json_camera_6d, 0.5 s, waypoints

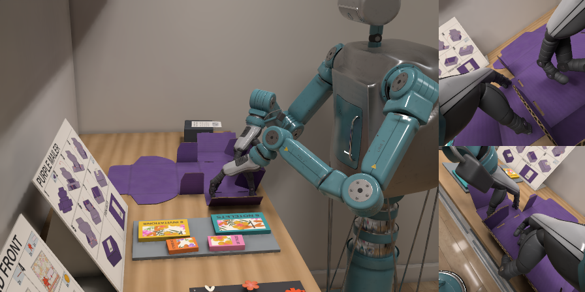R 104 75 1586, 26 95 19, -87 31 -39, 33, tips 16 14 109, 15 80 110, 6 44 74. L 40 137 1494, -8 86 51, 99 4 10, 96, tips 15 9 123, 21 -106 124, 4 -106 126. Base. Camera 627, 2 -95 -32
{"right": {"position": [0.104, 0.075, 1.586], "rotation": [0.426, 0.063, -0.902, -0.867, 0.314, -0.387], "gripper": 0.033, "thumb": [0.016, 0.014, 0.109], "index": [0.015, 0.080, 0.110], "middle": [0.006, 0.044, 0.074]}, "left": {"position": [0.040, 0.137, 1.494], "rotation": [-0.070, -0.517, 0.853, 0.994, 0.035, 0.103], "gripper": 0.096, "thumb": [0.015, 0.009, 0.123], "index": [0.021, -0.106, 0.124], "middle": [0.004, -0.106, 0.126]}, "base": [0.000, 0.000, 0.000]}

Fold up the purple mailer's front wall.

{"right": {"position": [0.102, 0.075, 1.586], "rotation": [0.426, 0.064, -0.903, -0.867, 0.314, -0.387], "gripper": 0.067, "thumb": [0.016, -0.005, 0.124], "index": [0.018, 0.101, 0.125], "middle": [0.004, 0.076, 0.120]}, "left": {"position": [0.041, 0.146, 1.496], "rotation": [-0.067, -0.513, 0.856, 0.995, 0.028, 0.094], "gripper": 0.086, "thumb": [0.010, 0.006, 0.123], "index": [0.021, -0.106, 0.124], "middle": [0.003, -0.101, 0.127]}, "base": [0.000, 0.000, 0.000]}
